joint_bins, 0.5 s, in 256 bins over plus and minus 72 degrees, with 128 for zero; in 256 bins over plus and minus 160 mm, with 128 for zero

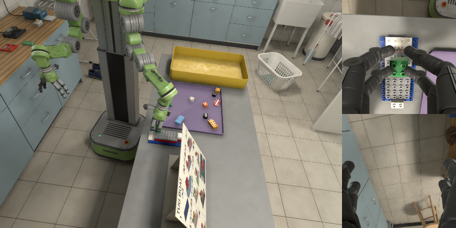R joints -5 -38 96 59 109 160 25, 428 -167 107, 0 0 -100, 0 100 0, 126, tips 18 -74 147, 18 74 147, -18 74 147, -18 -74 147. L joints 38 15 74 14 63 -139 26, 495 470 98, 2 -19 -98, -99 -15 1, 13, tips 18 15 147, 18 -14 147, -18 -17 147, -18 17 147. Torso joints 737. Base. Camera 1301 673 1044, -69 -11 -71, -24 97 8

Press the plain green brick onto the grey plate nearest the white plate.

128 128 128 128 128 128 128 255 128 128 128 128 128 128 128 128 128 128 128 128 128 128 127 128 127 129 128 27 128 128 128 128 128 128 128 131 126 128 125 126 128 128 128 128
